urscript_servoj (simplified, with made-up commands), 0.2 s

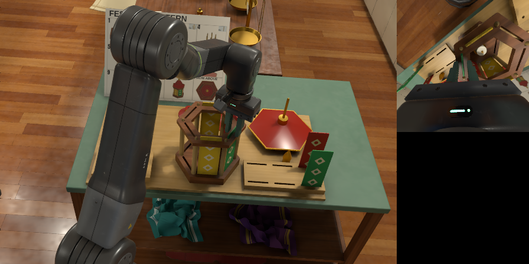R joints -2 35 81 0 64 4, 572 -44 196, 0 0 -100, 3 100 0, 20. Torso joints 441. Base. Camera -237 -355 1039, 63 32 -71, 51 -86 6
servoj([-0.0421, 0.6135, 1.4084, -0.0037, 1.1226, 0.0693])
rq_move(209)
set_torso([0.441])
set_base([0.000, 0.000, 0.0000])

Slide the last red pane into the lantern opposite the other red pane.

set_base([0.000, 0.000, 0.0001])
